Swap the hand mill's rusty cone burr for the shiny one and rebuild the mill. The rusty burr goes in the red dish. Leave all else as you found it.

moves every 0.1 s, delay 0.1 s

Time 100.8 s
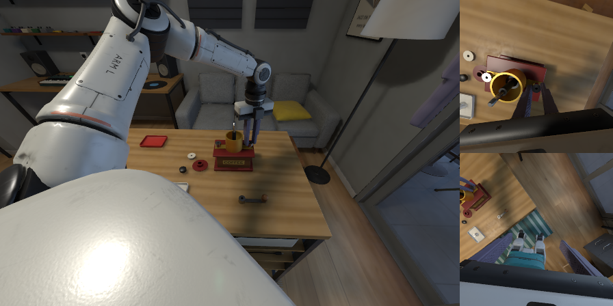C542 R563521274500600500569500427128e572469201 L521598375500600500584500554023e460504339 E547542

L500496500500443500500e499500500
L500496500500442500500e499500500
L500496500500446500500e500498499
L500500499500467500500e500498499
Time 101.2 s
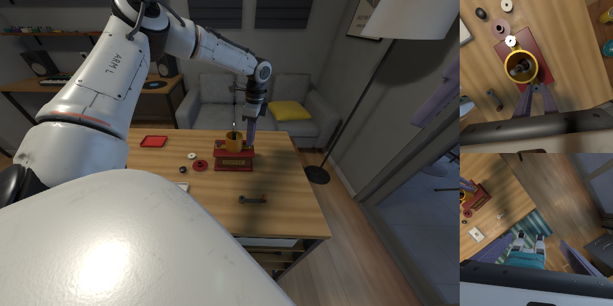C542 R563521274500600500569500427128e572470201 L521597375500600500515500599023e460504339 E547542

L500501499500488500500
hold
hold
L499491500
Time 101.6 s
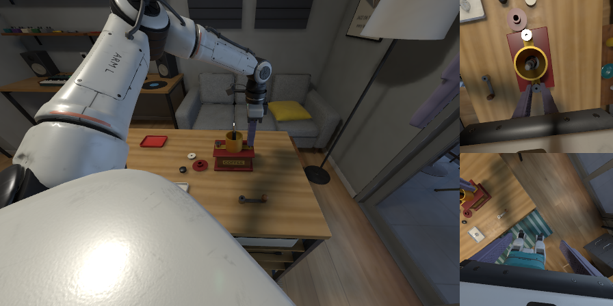C542 R563521274500600500569500427128e572470201 L521597375500600500504500600023e460503339 E547542

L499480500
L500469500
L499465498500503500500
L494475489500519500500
